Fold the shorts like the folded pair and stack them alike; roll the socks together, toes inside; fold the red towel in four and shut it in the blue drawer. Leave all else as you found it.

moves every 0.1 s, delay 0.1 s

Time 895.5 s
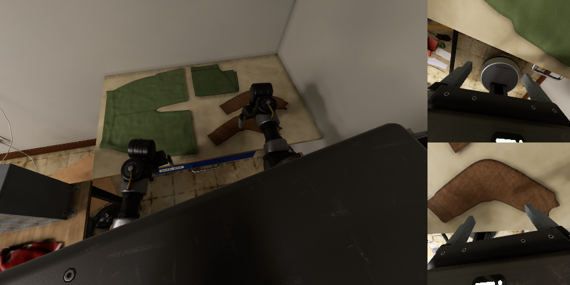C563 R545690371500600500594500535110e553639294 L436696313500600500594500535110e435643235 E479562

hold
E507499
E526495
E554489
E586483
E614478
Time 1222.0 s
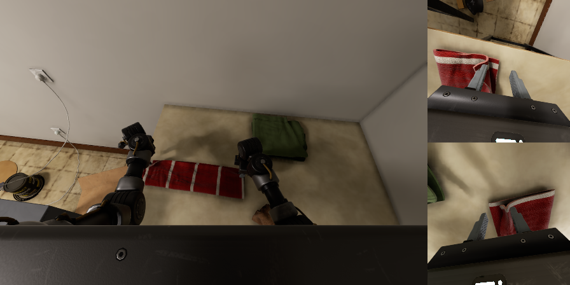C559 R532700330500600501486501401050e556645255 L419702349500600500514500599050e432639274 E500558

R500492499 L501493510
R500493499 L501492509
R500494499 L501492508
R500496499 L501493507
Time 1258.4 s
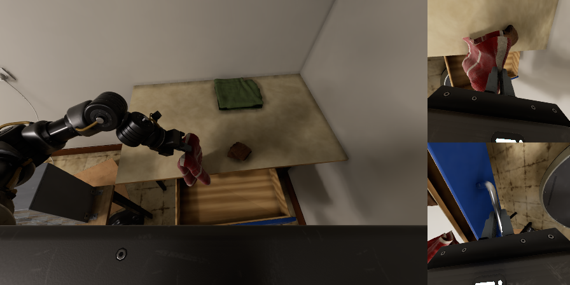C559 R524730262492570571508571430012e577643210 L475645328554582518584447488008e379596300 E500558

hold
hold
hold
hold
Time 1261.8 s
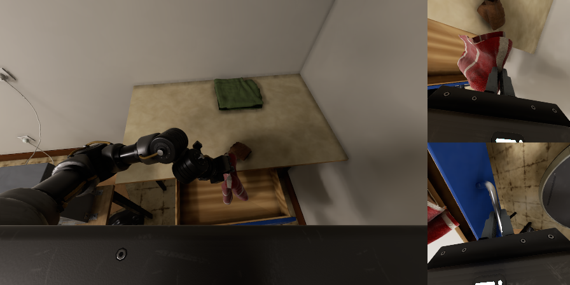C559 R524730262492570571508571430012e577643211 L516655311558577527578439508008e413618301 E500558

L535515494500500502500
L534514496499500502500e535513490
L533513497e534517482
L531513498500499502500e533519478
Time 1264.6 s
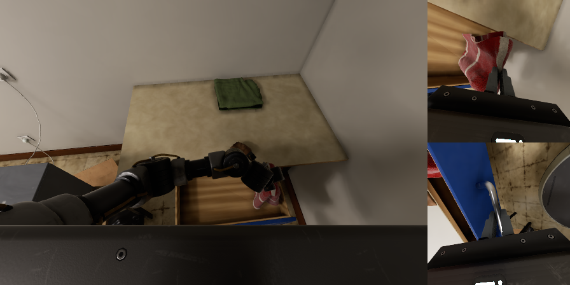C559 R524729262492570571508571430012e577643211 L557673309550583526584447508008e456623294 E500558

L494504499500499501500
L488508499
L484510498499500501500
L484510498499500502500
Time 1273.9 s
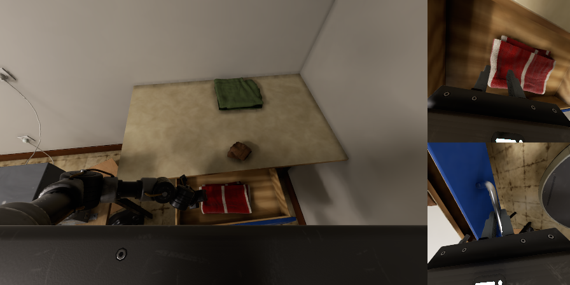C559 R524730262492571570508571430012e577643211 L483718303526594524595471510036e403627286 E500558

L501487499499500502500
L502488499500500502500
L502488499500500502500
L502489499500500502500
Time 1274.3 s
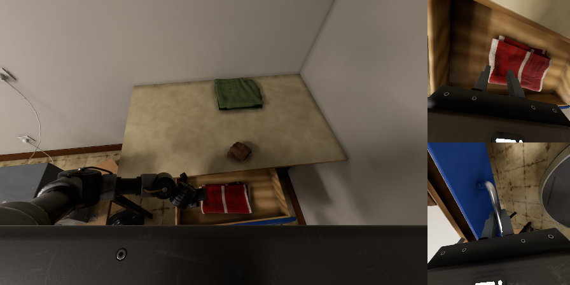C559 R524730262492570570508571430012e577643211 L483713303523594523596474510036e403626286 E500558

L501493500
hold
hold
R501500499500500500510 L499496499
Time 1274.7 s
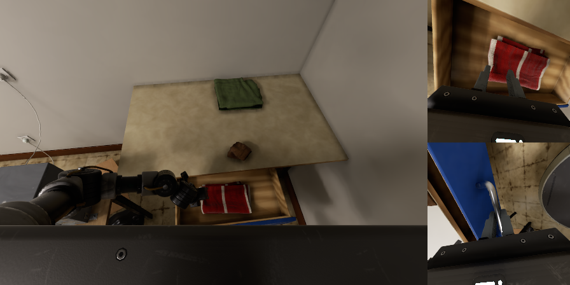C559 R524730262492570571508571430012e577643211 L484710303522595523596476510036e403626287 E500558

R501500499500500500522 L498492497
L495488496e493496502
R501499498 L492486495
R501494493 L489483496501500501500
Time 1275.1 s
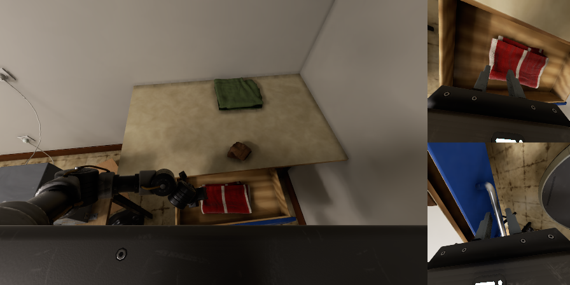C559 R524730262492570571508571430034e577643211 L482706302522595524596476510036e402626287 E500558

R501487487 L487482496502499503500
R501481482e509497495 L486482496502499503500
R502480480e509497497 L487485496
R502488488e506498498 L492491498501500501500
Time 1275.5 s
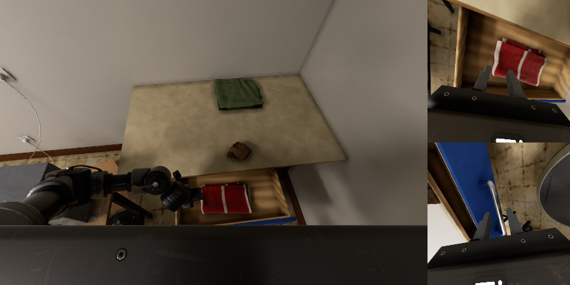C559 R524724257492571570508571430034e580642208 L477698300519595526597478510036e398624287 E500558

hold
L500500500500500501500
hold
hold
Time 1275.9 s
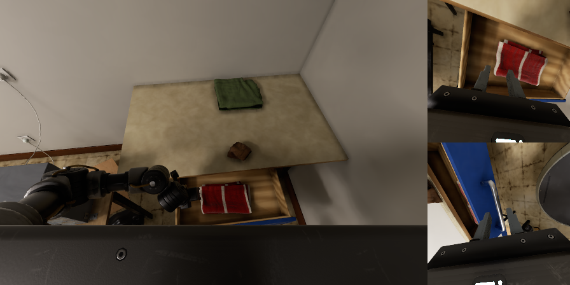C559 R525722254492571570508571430034e582641208 L475697300518595527597479510036e397624286 E500558

hold
hold
R504487503499500500497e510496494
R508474508498500500495e520492491
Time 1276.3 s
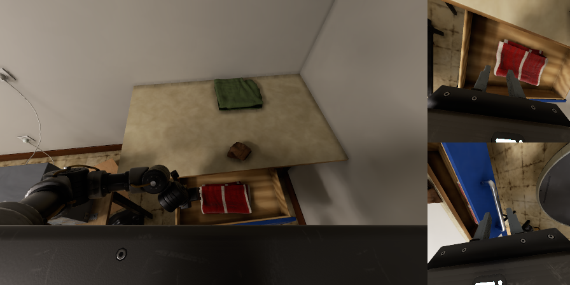C559 R525720255492571570508571430034e583641207 L475697300518595526597479510036e397624286 E500558

R510468511497500500500e523490489
R511470513498500500496e520492493
R511476517498500501500
R512484519498500501496
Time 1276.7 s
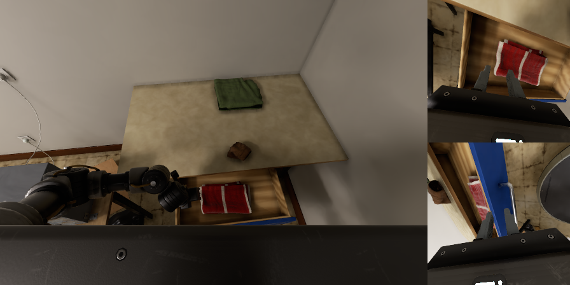C559 R529709259492573567508568427025e590638204 L475697300517595526597479510036e397624286 E500558

R513492525498499501500
R514498530497499501496
R516501537496499501500
R516503541496499502496e523497535
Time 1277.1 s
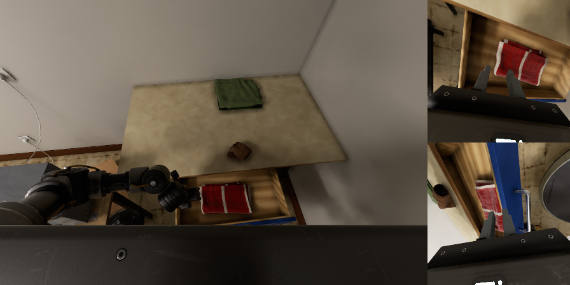C559 R535706270490576564507565424017e598637210 L475697300517595526597479510036e397624286 E500558

R516504546497499502500e524496540
R515504547496499502497e522494541
R512505545496499502500e519494537
R509507541497499502500e514494533
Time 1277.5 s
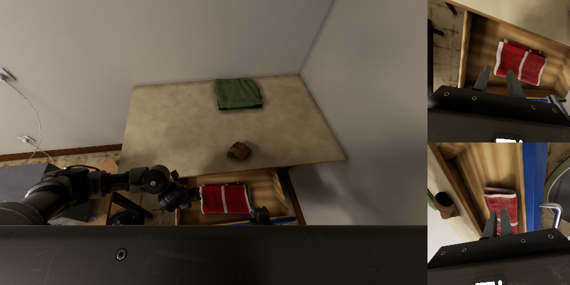C559 R541708289488579560506561421009e607636225 L475697300517595526597479510036e397624286 E500558

R507512539497499501500e507497530
R505516537e501499527
R504520533498500501500e495502524
R503523530498500501497e491503521
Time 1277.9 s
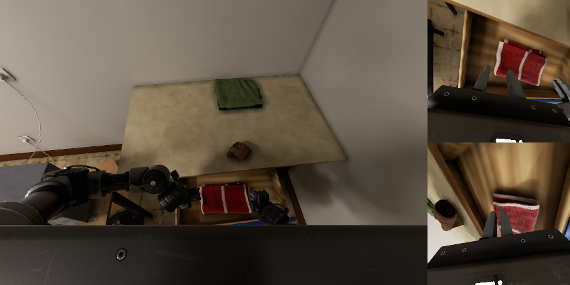C559 R544713305486581557506559419009e610634238 L475697300517595526597479510036e397624286 E500558

R502524526e488504518
R501523522499499501500
R500523518
R500522513499500500500
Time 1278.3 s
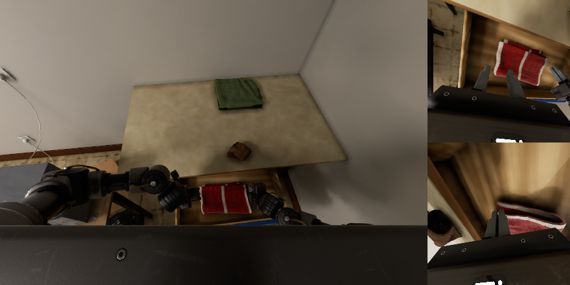C559 R545724316485581556506557418003e606636246 L475697300517595526597479510036e397624286 E500558

R499514508
hold
hold
hold
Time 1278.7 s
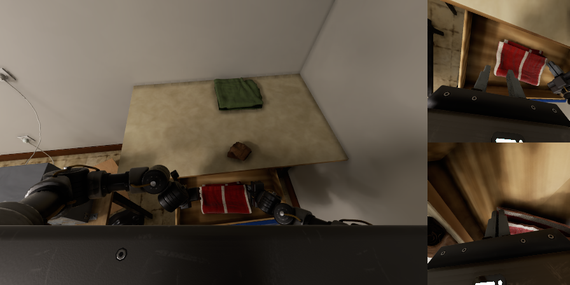C559 R545728318485582555506557418003e601638248 L475697300517595526597479510036e397624286 E500558

hold
R500504500
R499508501
R499510501
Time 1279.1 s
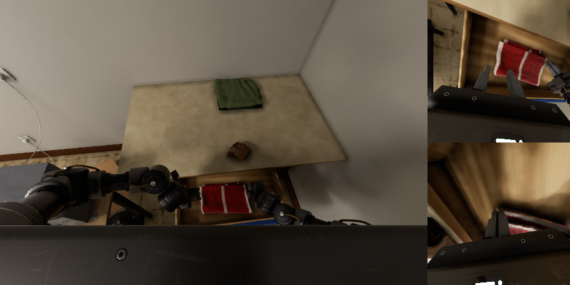C559 R544730319485582555506557418003e600638249 L475697300517595526597479510036e397624286 E500558

R499511501
R499511501
R499509501
hold
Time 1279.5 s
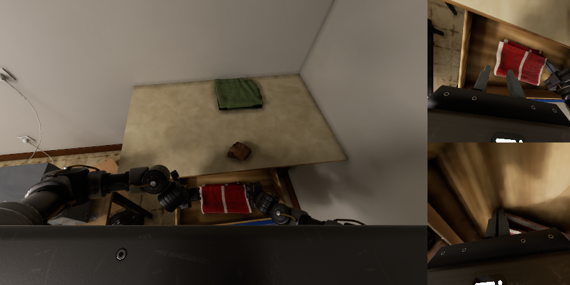C559 R544733319485582556506557418002e597639249 L475697300517595526597479510036e397624286 E500558

R500505500
hold
hold
R500504502
R499502504
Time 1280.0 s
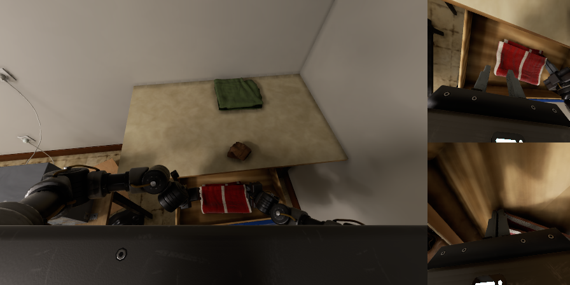C559 R544734319485582556506557418002e597639249 L475697300517595527597479510036e397624287 E500558

R498502506
R498502507
R498502507e497500508
R497502508
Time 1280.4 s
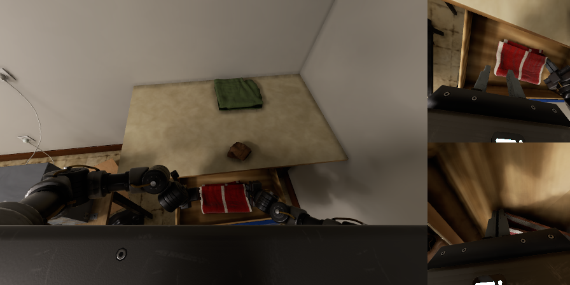C559 R543733321485582555506557418002e596640250 L475697300517595526597479510036e397624286 E500558

R497502508
R497502507
R497502507
R497502506
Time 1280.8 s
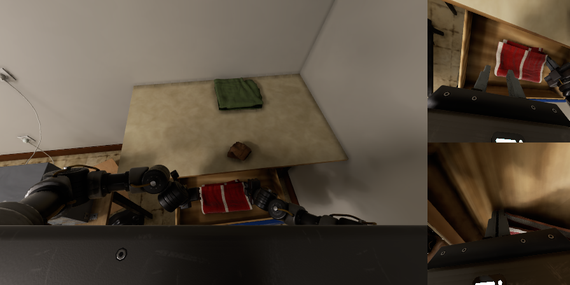C559 R542733324485582556506557418002e595639253 L475697300517595526597479510036e397624287 E500558

hold
hold
R500502501
hold
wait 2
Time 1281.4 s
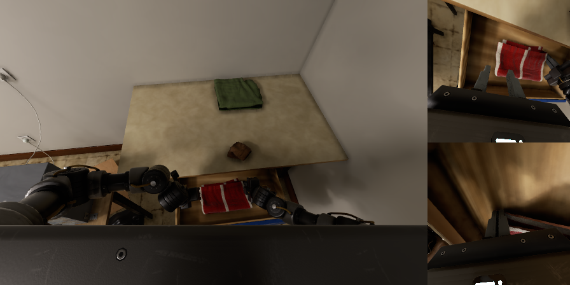C559 R541733325485582556506557418002e594640254 L475697300517595526597479510036e397624287 E500558

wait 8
R502497499
R505493498
R511492498
R516492499
R517492497
